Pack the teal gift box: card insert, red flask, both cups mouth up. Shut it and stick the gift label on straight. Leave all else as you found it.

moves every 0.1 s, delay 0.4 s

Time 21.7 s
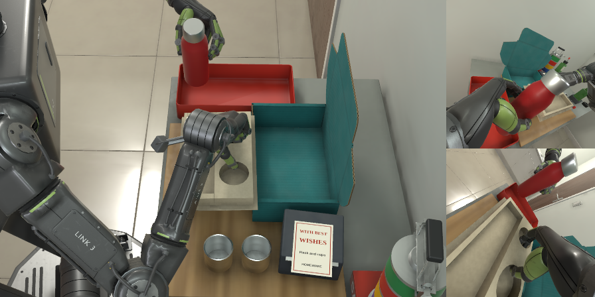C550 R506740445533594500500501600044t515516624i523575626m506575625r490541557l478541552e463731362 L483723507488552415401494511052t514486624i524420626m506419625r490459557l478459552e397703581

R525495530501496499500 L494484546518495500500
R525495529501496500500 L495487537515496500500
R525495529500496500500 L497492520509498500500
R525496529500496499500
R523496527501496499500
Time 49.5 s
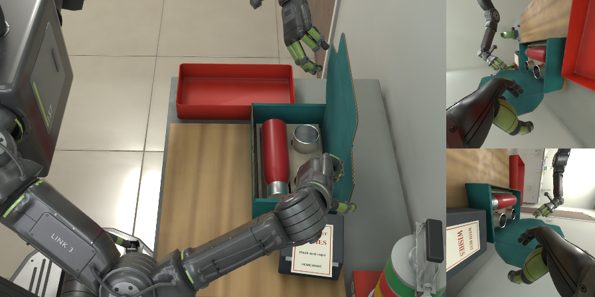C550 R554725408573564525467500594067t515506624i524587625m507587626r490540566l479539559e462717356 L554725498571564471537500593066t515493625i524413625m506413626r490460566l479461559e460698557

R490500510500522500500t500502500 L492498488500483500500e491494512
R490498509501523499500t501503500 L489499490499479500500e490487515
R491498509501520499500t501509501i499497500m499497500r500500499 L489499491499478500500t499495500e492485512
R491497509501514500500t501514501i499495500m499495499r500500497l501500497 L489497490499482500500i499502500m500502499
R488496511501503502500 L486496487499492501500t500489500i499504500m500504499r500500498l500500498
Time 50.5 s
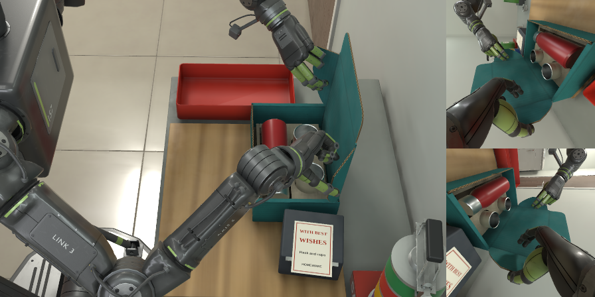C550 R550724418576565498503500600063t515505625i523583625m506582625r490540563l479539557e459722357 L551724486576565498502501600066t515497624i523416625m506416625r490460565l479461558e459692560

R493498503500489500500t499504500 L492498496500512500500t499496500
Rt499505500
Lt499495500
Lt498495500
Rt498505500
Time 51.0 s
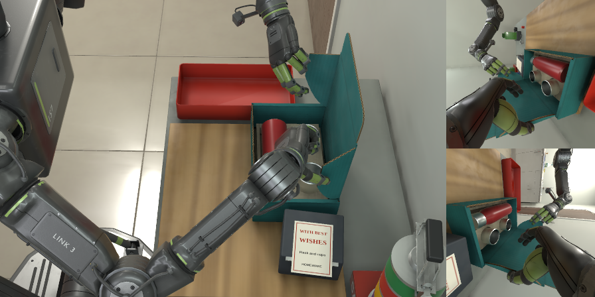C550 R543723423570568523469500595068t516504624i523587625m506587625r490540566l479539559e461720357 L543724481569568474535500594068t516496625i523413625m506413626r490460566l479461560e460695559

R499499500499497500500t499503500i500491500m500491500 L498499499500504500500t499499500i500510500m500510500
R498500500498488500500t499502500i500488500m500488500 L498499498501512500500t499500500i500512500m500512500
R497499501499481501500i500488500m500488500 L497499498502519501500i500512500m500512500
R498500501499479501500i500492500m500492500 L498499497501521501500t499497500i500505500m500505500
R498500502499483501500t500510501i500500499m500501500 L498499497501517501500t500487500m500502498r500500499l500500499
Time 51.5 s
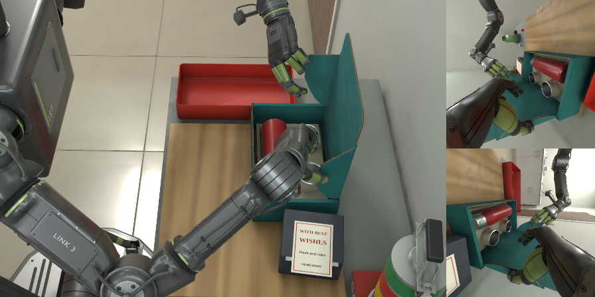C550 R543723423569568524467500594067t516505624i523587625m506587625r490540566l479539559e461719357 L543724481568568473537500593067t516495624i523413625m506413626r490460566l479461560e460695558

R498500501499490501500t500522499i500497499m500498498r500500497l500500498 L498500498501510500500t501474498i499505498m500505497r500500497l500500497
Rt501533496i499492498m500492497l501500497 Lt501465495i499511497m499511496l501500497
Rt501530494i499489498m500490497r500500497 L498499499t501472495r500500497
Rt500525493i499488498m500488498r500500497l501501497 Lt500478494i499513498m500513498r500500497l501499498
Rt499510497r500500497 Lt499493498i500507500m500507500r500500497l500500498
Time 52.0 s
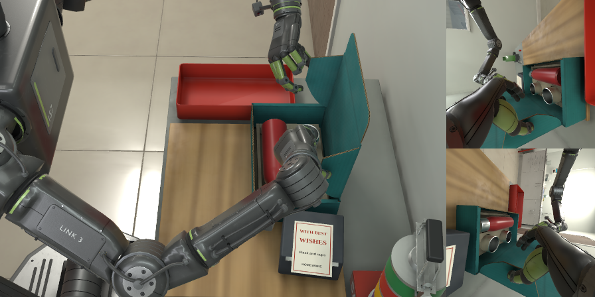C550 R542723424559569542441501581051t516508624i523574625m506574625r490540566l479539559e466715361 L542724480557569455562499578050t516492624i523426625m506427624r490460566l479461559e466697552

Rt498497501i500498501m500498501r500500497l500500498 Lt498504501i500501501m500501501r500500497l500500498
Rt497481506i502509503m500508504r500500503l500499502 Lt497517505i502489503m500489504r500500503l500500503
Rt497480506 Lt497518505l500499503
Rt497483504m500506502r500500503l500500503 Lt497514503r500500503l500500503
Rt498491501i500502500r500500502l500500502 Lt498507502r500500502
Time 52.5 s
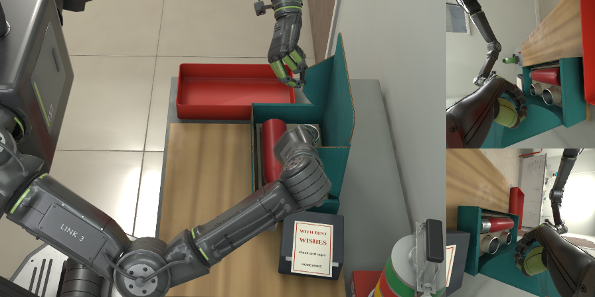C550 R541723424558570542440501580003t518541619i522559622m506559622r490540560l479540555e467714362 L542724479556569455564499577003t518461620i522442622m506443621r490460561l479460555e466697551

Rt499496500r500500502l500500502 Lr500500502l500501501
Rt500501499l500500502 Lt499499500
Rt500503499r499500502 Lt500497499l500501501
Rt500505499 Lt500495499
R499499500t500504499i500496500m500495500 Lt501494499i500504500m500504500
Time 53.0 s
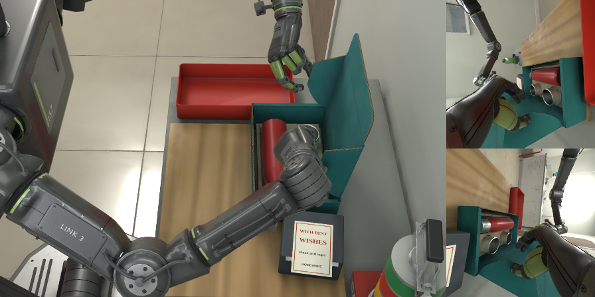C550 R541723424558570542440501580036t514517626i524568625m506568625r491540564l479539558e467714362 L542724479556569455564499577036t514482626i524431625m506432625r490460565l479460558e466697551

hold
Ri500496500m500494500 Li500505500m500505500
Ri500496500m500494500 Li500505500m500505500
Ri500496500m500494500 Li500505500m500505500
Ri500495500m500494500 Li500505500m500505500
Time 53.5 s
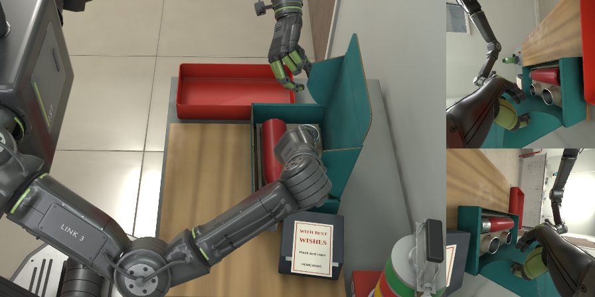C550 R542724424558570542440501580032t515520625i524566625m506566626r490540566l478539560e467714362 L542724479556569455564499577030t515479625i524434625m506434625r490460566l478461559e466697551

Ri500495500m500494500 Li500505500m500505500
Ri500495500m500494500 Li500505500m500505500
Ri500495500m500495499 Li500505500m500505500
Ri500495500 Li500505500m500505500
Ri500495500 Lt500494499i499501499m500500499
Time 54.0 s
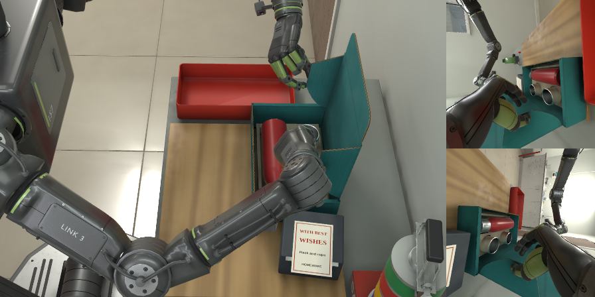C550 R542724424558570542440501580023t516520624i524559625m506556626r490540566l478539560e467714362 L542724479556569455564499577022t516478625i524441625m506441625r490460566l478461559e466697551

Rt500507499i499499499m500498499r500500499 Lt500489498i499502499m500501499r500500499l501499499
Rt500510499i499499499m500497499r500501498l501500498 Lt500489498i499501499m500501499r500500498l501499498
Ri499500499r500500497l501500497 Lt500490498i499502499m500502499r500500497l501500497
Rt499508499i500498500m500497500r500500497 Li500502500m500502500l500500498
Rt499507499i500497500m500497500r500500497l500500498 Lt499495499i500502500m500502500r500499498l500499498
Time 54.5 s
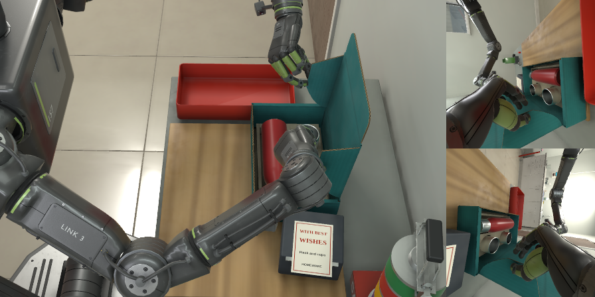C550 R542724425558570542440501580016t516521624i524552626m506551625r490540566l478539560e467714362 L542724479556569455564499577014t516476625i524447625m506447625r490460566l478461559e466697551

Rt499506499i500497500m499497500r500501498l500501498 Lr500499498
Rt499506499i500497499m499497499 Lt499496499i500502499m500502499
Rt499506499i500497499r500501499 Li500502500
Rt499506499r500501498l500500499 Lt499496499i500501500m500501500
Rm500498499l500500498
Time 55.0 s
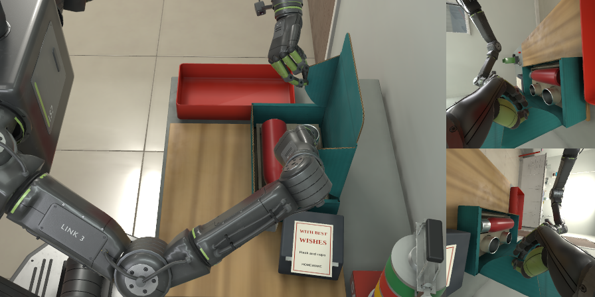C550 R542724424558570542440501580004t517530624i523550625m506546624r490540562l479539556e467714362 L542724479556569455564499577003t517468623i523450624m506450624r490460562l479460556e466697551

Rt499507498i499499500m500497499r500501497l500501498
R495502500501500498500t499509498i499498500m500496498l501501498 L495502500499500499500r500499498l500500499
R488508500504500495500t499510497i499497499r500501498l500501498 L488508500496500496500l500500498e489508511
R483514499505500493500t499511497m499494497r500501498 L483514501495500493500r500499498e483513516
R482518499506500492500t500512496i499497499m499493496 L482517501494500492500r499499498l500499498e480516516
R483520499506500492500t500514496i499497499 L484518501494500492500
R485522499506499493500i499496498 L486520501494500493500t500497500i500501500m500502500
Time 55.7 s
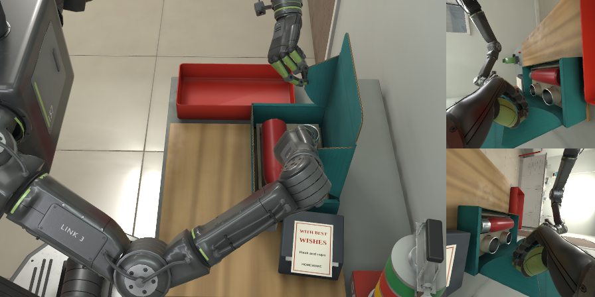C550 R541724425559569543440502580000t517532624i522546624m506545625r490542558l478541553e466715361 L541724479557569454564499577000t516466623i523452624m506451624r490459561l479460555e466697552

R488524499506499493500m498492495l500500499 L488521501494501493500t500496499m500502499r500500499
R491525499506500493500t501513496 L490522502494501492500t500495499i499502500m500503499l500500499
R492526499506500493500 L492523501494500492500t500493498i499503499m500505498r500499499
R493526498506499493500 L493523502494500493500t501492498i499504499r500499499
R495523498505499494500 L495519502495500494500t501492498m499507497
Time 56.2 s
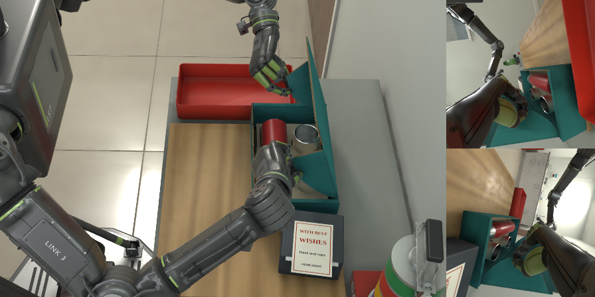C550 R532731424568555549440502580000t516532624i522543623m507546625r490543557l478542552e454728355 L533733480565555448563499577000t516465623i523452624m506451624r490458558l478459553e455705560

L499509501t501490497i499504498
R500506500 L500501499499500499500t501489497i499505498
L501498499t501489496r500500499
hold
Rt501511497m502491494r500500499 Lt501489496l500500499
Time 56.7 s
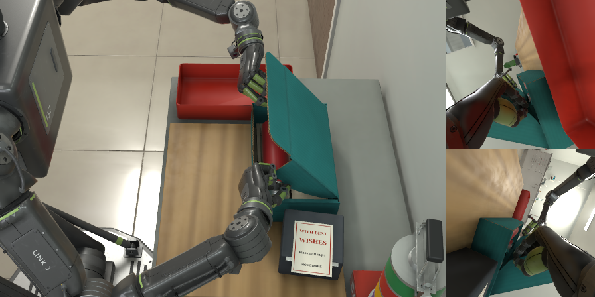C550 R528742424574540554440502580000t515534623i522544623m503546625r490543556l478542551e442738355 L528744481571540442563499577000t516464623i523454624m506452624r490457557l478459552e446715562

hold
Rt500506499i499498500m501494497
R501502499t499501500i500499500m497498499r500500501
R495500500t499498500i500502500m496501500
R482497500500500500500t500496500i501504500m497503500
